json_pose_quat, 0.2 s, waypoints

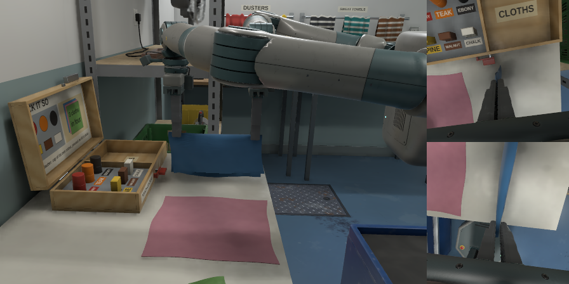R 477 -24 139, 0 -1 -100, 10 -100 0, 10. L 693 -4 139, 0 0 -100, 9 -100 0, 2. Base. Camera 444 941 426, 15 -94 -31, -99 -16 1
{"right": {"position": [0.477, -0.024, 0.139], "rotation": [0.002, 0.999, 0.048, -0.001], "gripper": 0.010}, "left": {"position": [0.693, -0.004, 0.139], "rotation": [0.000, -0.999, -0.047, -0.001], "gripper": 0.002}, "base": [0.000, 0.000, 0.000]}

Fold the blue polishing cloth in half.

{"right": {"position": [0.472, 0.011, 0.138], "rotation": [0.001, 0.999, 0.048, -0.001], "gripper": 0.007}, "left": {"position": [0.689, 0.031, 0.139], "rotation": [-0.002, -0.999, -0.045, -0.001], "gripper": 0.003}}
